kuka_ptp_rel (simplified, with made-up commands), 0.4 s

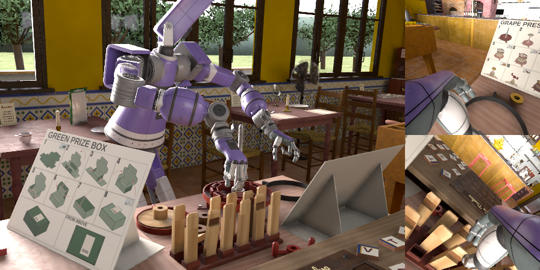R joints 100 51 -95 88 45 -66 67, 597 -309 200, -4 -13 -99, 95 -32 0, 24, tips 15 27 125, 24 66 126, 7 66 126, -10 40 66. L joints 66 74 -80 106 13 -28 121, 502 298 133, 29 -50 -82, -87 -50 0, 68, tips 15 -5 125, 24 -88 125, 6 -88 125, -10 -41 65. Torso joints 476. Base. Camera 1192 -1328 616, -56 80 -22, 82 58 3

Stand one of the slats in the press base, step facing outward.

R: PTP_REL {A1 -3.32, A2 -1.45, A3 -0.19, A4 -2.47, A5 -2.59, A6 2.28, A7 2.11}
R: GRIP(7.0)
R: SET_thumb({thumb_x -0.3, thumb_y 5.6, thumb_z 0.0})
R: SET_index({index_x 0.1, index_y -7.0, index_z 0.1})
R: SET_middle({middle_x 0.0, middle_y -7.0, middle_z 0.1})
L: PTP_REL {A1 -0.03, A2 0.04, A3 0.02, A4 0.07, A5 -0.06, A6 -0.03, A7 0.05}
L: GRIP(68.4)
